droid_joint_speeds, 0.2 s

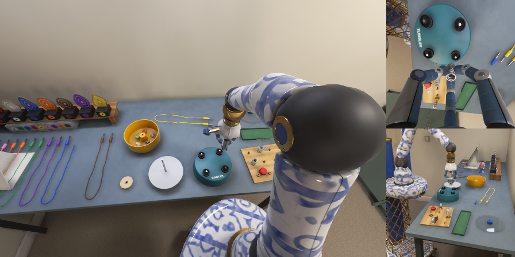R joints -41 16 -17 117 7 47 15, 410 169 166, 0 0 -100, 100 9 0, 17, tips 0 -16 146, 14 8 146, -15 8 147. Torso joints 586. Base. Head 19 52. Camera 11 175 753, 58 20 -79, 32 -95 0

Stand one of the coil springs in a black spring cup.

[-0.64, 0.10, -0.09, -0.16, 0.06, 0.07, 0.52, 0.99, 0.000, 0.000, 0.000, 0.000, 0.000, 0.000, 0.000, 0.000, 0.000, 0.002, 0.000, 0.000, 0.00, 0.00, 0.00]
